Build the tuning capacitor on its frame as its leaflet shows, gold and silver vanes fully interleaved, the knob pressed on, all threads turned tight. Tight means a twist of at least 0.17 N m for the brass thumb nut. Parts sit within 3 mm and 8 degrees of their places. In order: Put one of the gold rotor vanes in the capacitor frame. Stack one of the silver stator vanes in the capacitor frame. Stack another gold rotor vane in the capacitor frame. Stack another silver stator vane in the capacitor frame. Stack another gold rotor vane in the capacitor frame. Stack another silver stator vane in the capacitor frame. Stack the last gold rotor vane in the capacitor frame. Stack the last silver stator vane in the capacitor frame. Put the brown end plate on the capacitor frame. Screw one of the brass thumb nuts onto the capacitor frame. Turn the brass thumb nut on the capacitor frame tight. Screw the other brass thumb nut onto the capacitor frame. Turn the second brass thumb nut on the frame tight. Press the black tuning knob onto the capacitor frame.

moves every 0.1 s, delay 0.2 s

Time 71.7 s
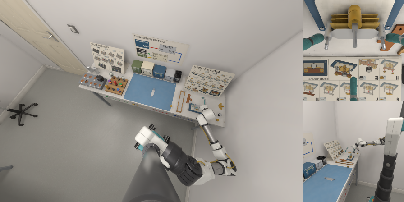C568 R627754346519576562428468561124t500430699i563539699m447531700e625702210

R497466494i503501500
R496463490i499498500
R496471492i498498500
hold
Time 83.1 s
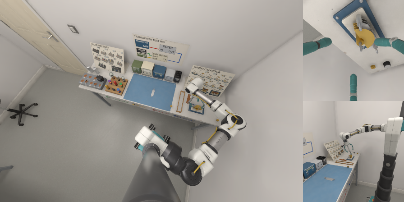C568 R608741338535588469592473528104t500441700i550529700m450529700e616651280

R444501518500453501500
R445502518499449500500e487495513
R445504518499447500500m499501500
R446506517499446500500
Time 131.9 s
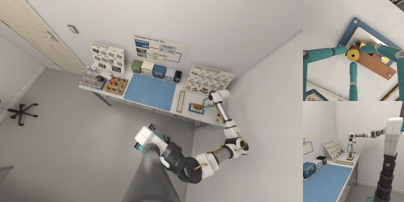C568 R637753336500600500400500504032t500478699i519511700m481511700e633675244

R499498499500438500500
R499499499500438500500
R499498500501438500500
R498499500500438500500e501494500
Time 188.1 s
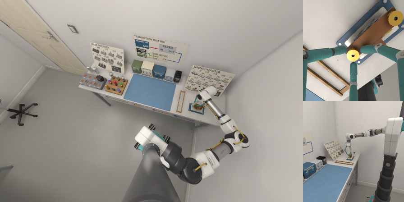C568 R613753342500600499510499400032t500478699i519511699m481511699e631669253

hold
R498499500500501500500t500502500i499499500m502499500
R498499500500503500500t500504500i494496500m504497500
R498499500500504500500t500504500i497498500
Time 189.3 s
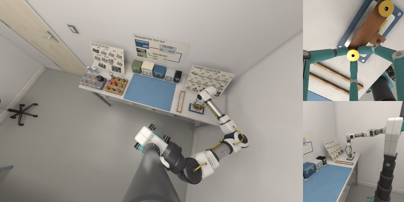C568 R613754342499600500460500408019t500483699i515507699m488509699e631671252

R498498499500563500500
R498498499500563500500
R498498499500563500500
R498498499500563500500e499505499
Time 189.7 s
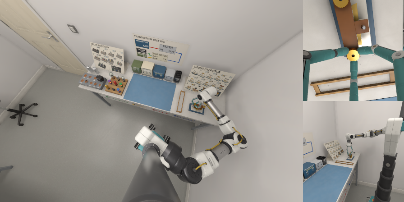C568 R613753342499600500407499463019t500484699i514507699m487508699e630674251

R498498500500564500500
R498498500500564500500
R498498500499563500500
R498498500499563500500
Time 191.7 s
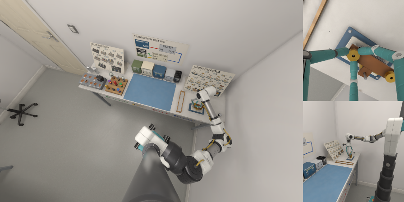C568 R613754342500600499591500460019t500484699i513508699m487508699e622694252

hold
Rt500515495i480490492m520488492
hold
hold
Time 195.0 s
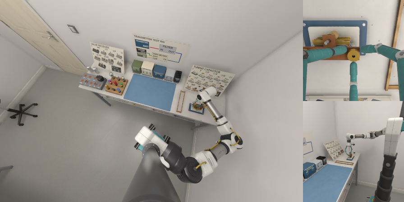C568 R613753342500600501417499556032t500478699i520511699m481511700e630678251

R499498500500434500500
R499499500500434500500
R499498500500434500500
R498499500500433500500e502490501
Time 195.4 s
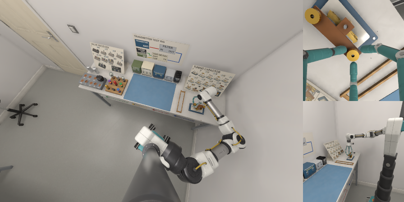C568 R613753342499600500403499478032t500478699i520511699m481511700e630674252

R498499500500433500500
R498499500501434500500
R498499499501434500500
R499499499500438500500
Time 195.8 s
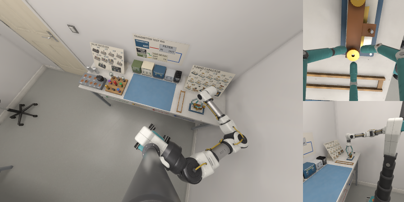C568 R613753342499600500451499413032t500478699i520511699m481511700e631671253

R499498500500456499500
hold
hold
R498499499500499500500
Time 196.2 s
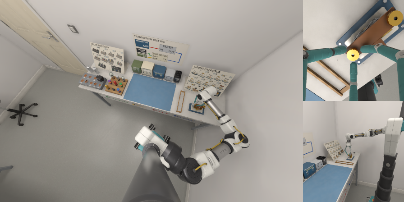C568 R613753342500600499507499400032t500478699i520511699m481511700e631670253

hold
Rt500502500i498499500m502498500
R499499500500502500500t500504500i496498500m504497500e501496499
R499499500500503500500t500504500i496498500m504498500e501496499
R499498500500504500500t500504500i496498500m504498500e500499500
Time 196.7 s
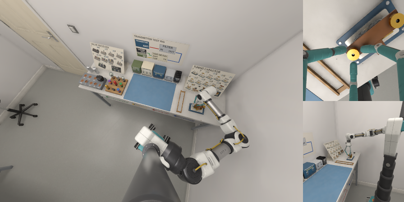C568 R613753342500600499508499400029t500479699i518510699m482510699e631669253

R499499499500504500500t500499500i496498500m504498500e500502499
R499499500500506500500t500503499i496498499m504498499
R499499500500510500500t500511497i487493495m513493495
R498499500500527500500t500518494i479488491m521488491
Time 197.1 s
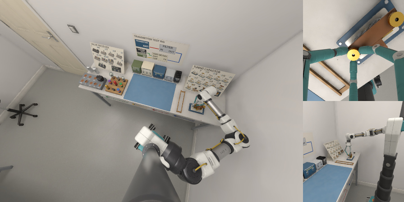C568 R613753342499600500503500400023t500481700i515509700m486508700e631669253

R498499500500545500500t500519493i477487490m523486489
R499499499500557500500
R499499499500561499500i476488490m521485490e499506499
R499499499500562499500
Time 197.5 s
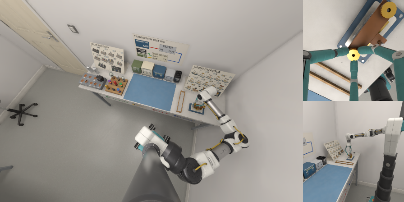C568 R613753342499600500465500406019t500484698i515507699m488509699e631671252

R499498499500563500500i476489490m521484490
R499499499500563500500
R499499499500563500500e499507499
R499499499500562500500
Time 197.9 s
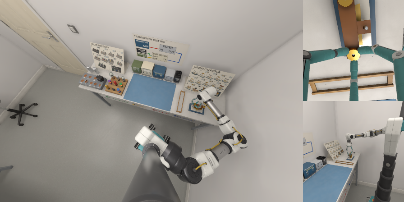C568 R613753342499600501410500457019t500484698i514507699m487508699e630674251

R499499499500562500500
R499499499500563500500
R498499499500563500500
R498499499500563500500e497508500
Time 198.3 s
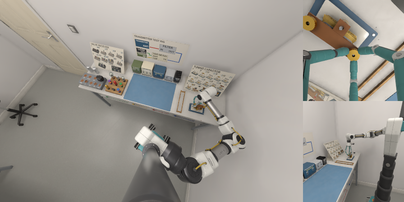C568 R613753342500600501405499533019t500484698i514508699m487508699e630677251

R498499499500562500500
R498499499500562500500
R498499499500563500500
R498499499500563500500e497509501
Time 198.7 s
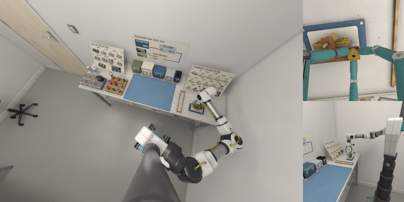C568 R613754342500600501456499590019t500485698i514508699m487508699e629680251

R498499499500563500500
R498499499500562500500
R498499499500561500500
R499499500500557500500t500515495i476488490m521482490
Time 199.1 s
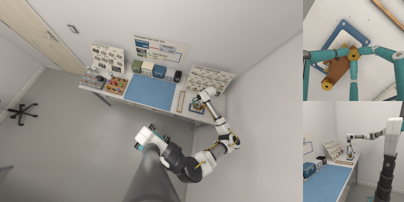C568 R613753342501600501532499595019t500485698i514508699m487509699e627684251

R498499499500550500500
R498499500500541500500e497506501
R498499499500532500500t500516495i474490490m520482490
R498499500500520500500
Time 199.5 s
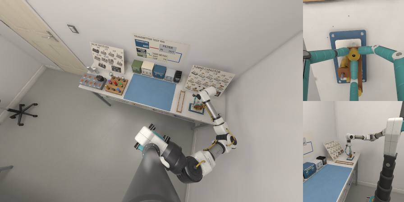C568 R613754342501600500584499554019t500485698i515507699m488509699e626688251

hold
R498499500500503500500i474491490m519481490
hold
Ri473492490m519480490
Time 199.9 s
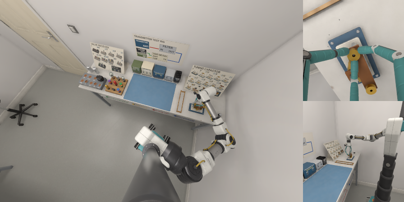C568 R613753342500600500594500533019t500485698i515507699m488509699e625688252

R498499499500501500500
R498499499500507500500
R499499499500514500500
R498499500500519500500i473492490m519479490
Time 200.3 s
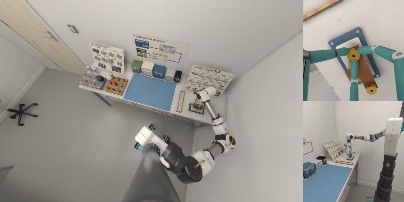C568 R613753342500600500595500532019t500485698i515507699m488509699e625688251

R498499500500520500500
R498499499500520500500
R498499499500519500500i472493489m519479489
R498499500500513500500
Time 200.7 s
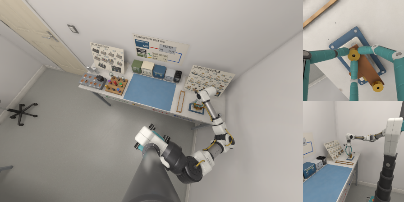C568 R613754342500600500599500511018t500485698i515507699m488509699e624690252

hold
hold
Ri472495489m518478489
hold
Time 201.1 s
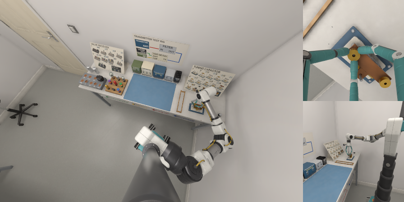C568 R613754342500600500600500497018t500485698i515507699m488509699e624691252

R499499499500502500500
R499499499500507500500
R498499499499513500500
R498499500499517500500
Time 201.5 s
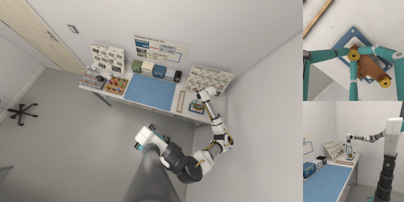C568 R613754342500600500600500496019t500484698i514508699m487507699e624691252

R498499500500517499500
R498499499500512499500
hold
R499499500500503500500
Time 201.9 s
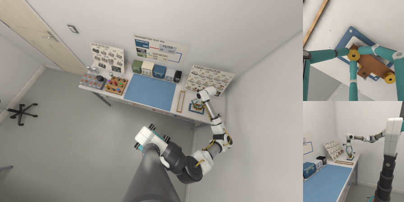C568 R613754342500600499597500478019t500484698i515508699m487507699e623693252

hold
Rt501515495i471495489m519480489
hold
hold
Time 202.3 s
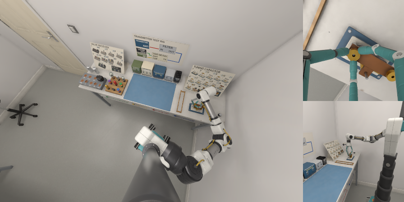C568 R613754342500600500597500475019t500484698i514508699m487508699e623693252

hold
hold
R498500500
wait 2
Rt500508498i485497496m510490496
Rt500499500i500499500m500499500
Ri501500500m499500500
Rt500498500i501501500m498500500
R499498500t500498500i501502500m498500500
R499496500t500497500i502502500m498500500
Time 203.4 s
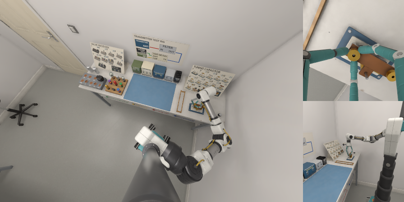C568 R613754342500600500597500474023t500482699i517508699m485509699e623693252

R499487500t500492500i507506500m491504500e504492500
R501477499t500493501
R515472494500499500500t500495501
R530474488500497500500
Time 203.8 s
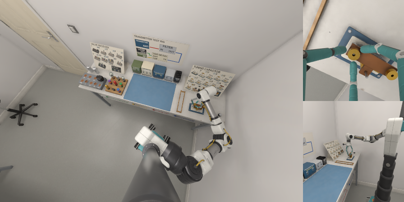C568 R614750342500600500597500474039t500475699i523513699m478513699e624691252

R546483483500488500500t500499500
R554493481500477500500t500499500
R558500480500463500500
R558502479500453500500
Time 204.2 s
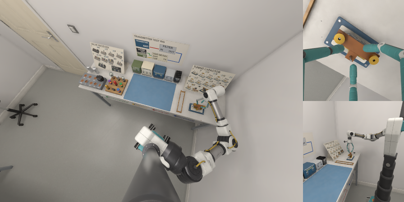C568 R628744337500600500599500487043t500473700i524514699m476513699e628686247

R557504479500447500500e512482482
R557506479500446500500
R557511480500445499500
R555517481500445499500
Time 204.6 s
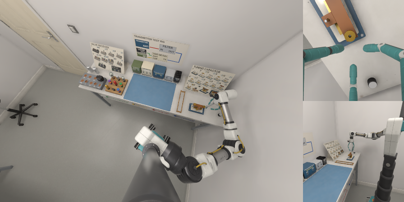C568 R649746330500600500589500546043t500472700i524514699m476514699e632680240

R554521481500444499500
R553523481500445500500
R552524481500446500500
R548525482500449499500
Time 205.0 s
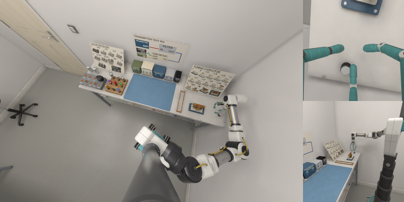C568 R670753324500600500539500592043t500472700i524514699m476513699e633678239

R535523487501459499500e497499513
R520521491500471499500
R508512496500484499500
R501506499
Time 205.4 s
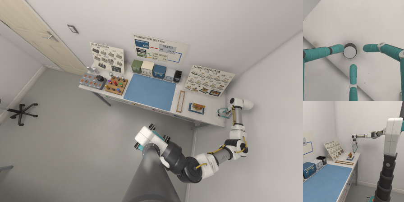C568 R684762319499600500488500599043t500472700i524514699m476513699e632677243

hold
hold
R498498499
R498499499
R498505499
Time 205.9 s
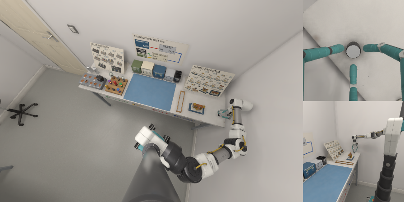C568 R685764319500600500482500598043t500472700i524514699m476513699e632678243

R498511499501500500500
R498513499
R498511499
R498506500
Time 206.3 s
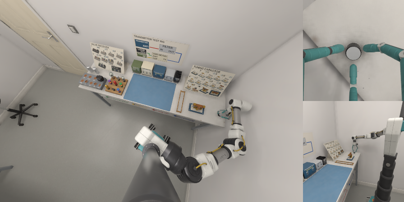C568 R685768319500600500482500598043t500472700i524514699m476513699e631679244

hold
hold
hold
hold
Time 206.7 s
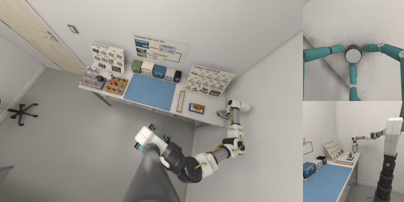C568 R685770319500600501482499598043t500472700i524514699m476513699e631680244

hold
R497498499
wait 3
Rt500503500i499499500m502499500
Rt500505500i497498500m504498500
Rt500505500m504498500
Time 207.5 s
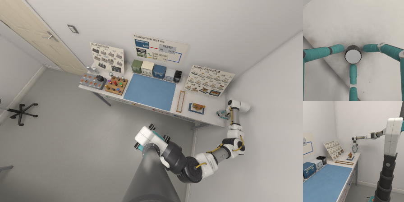C568 R684770319500600501482499598042t500473700i524514699m476513699e631680244

Rt500505500i497498500m504498500
Rt500505500i497498500m504498500
Rt500505500i497498500m504498500
Rt500499500i497498501m499500500
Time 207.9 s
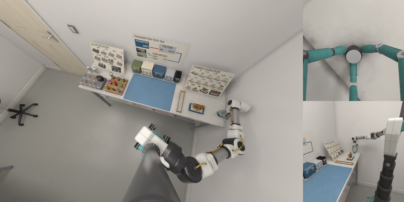C568 R684770319500600501482499598031t500480700i520512699m481512700e631680244

Rt500505498i495497499m505496498
Rt500513496i487492495m515491495
Rt500516495i484491493m519489493
R498496499t500514496
R497487500
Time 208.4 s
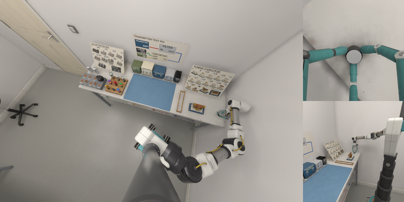C568 R684770319500600501482499598028t500481699i518511699m482511699e631680244

R493476501i485490495
R478466505500499499500
R461462508500497500500
R446462512500492500500
